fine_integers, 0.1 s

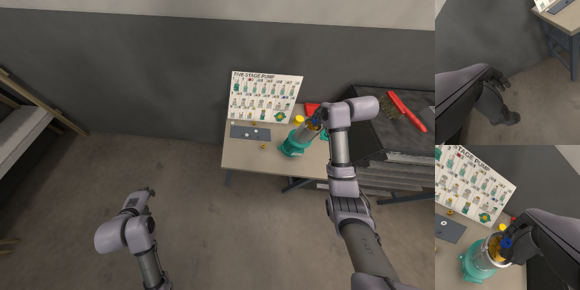R 581 -519 1037, 0 1 -100, 91 -42 0, 18, tips 15 30 124, 22 63 125, 5 63 125, -12 42 57, -27 39 52. L 346 263 915, -1 6 -100, -100 2 1, 59, tips 15 -10 125, 24 -84 126, 5 -84 125, -14 -85 122, -36 -84 109. Base. Camera 225 -9 1574, 48 -7 -87, -14 -99 0
58136,-51922,103663,-26420,-16962,-105,1769,1466,3005,12371,2184,6252,12490,500,6297,12464,-1164,4162,5673,-2740,3860,5191,34555,26283,91460,-21769,22209,791,5948,1522,-967,12469,2387,-8417,12575,500,-8414,12512,-1417,-8485,12157,-3588,-8429,10940,0,0,0

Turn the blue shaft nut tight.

58319,-52181,103656,-29890,-9641,91,284,1770,5387,11422,2085,5155,12086,500,5254,12013,-1164,4257,5580,-2715,3861,5183,34624,26201,91461,-21771,22216,764,5977,1527,-936,12469,2361,-8439,12575,500,-8420,12508,-1443,-8464,12156,-3553,-8441,10937,-1,-7,-1
